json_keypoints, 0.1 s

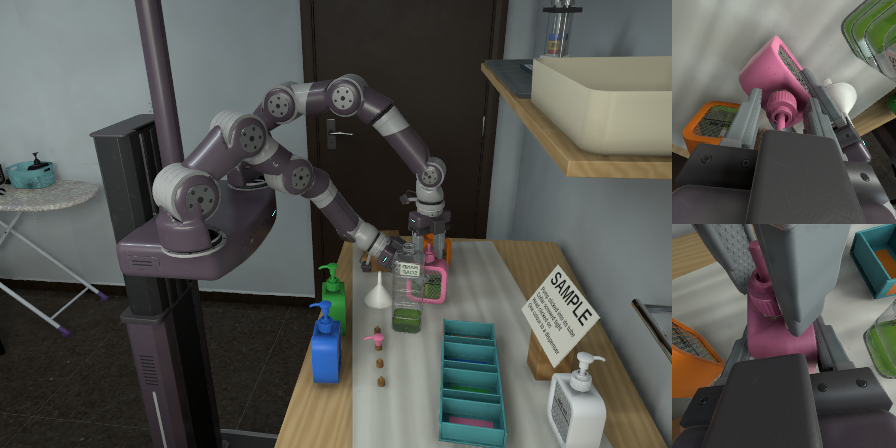R 528 133 84, 86 -10 -51, -11 -99 0, 58. L 539 130 139, 1 0 -100, -83 -56 0, 50. Base. Camera 518 -1069 742, -16 90 -40, 99 17 -3
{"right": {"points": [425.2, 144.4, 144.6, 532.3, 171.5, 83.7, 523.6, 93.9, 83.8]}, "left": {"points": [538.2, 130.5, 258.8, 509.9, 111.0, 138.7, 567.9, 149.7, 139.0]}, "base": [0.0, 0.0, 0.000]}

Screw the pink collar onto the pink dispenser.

{"right": {"points": [425.2, 144.3, 144.5, 531.9, 166.2, 83.7, 524.2, 98.7, 83.9]}, "left": {"points": [538.6, 130.1, 258.5, 522.7, 99.4, 138.4, 555.6, 160.9, 138.6]}}
